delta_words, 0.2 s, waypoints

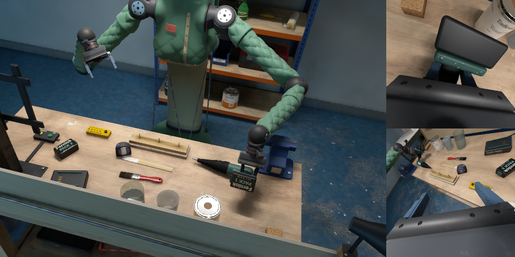R -377 943 1393, 49 51 -71, -87 22 -44, 110. L 298 1130 900, -19 78 -60, -97 -6 22, 43. Camera 1217, 4 68 73, 100 -6 0

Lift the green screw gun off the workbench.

R right 6 up 3 near 11 ccw 2 L up 35 away 11 tipnear 5 cw 2 tipleft 2 close 9
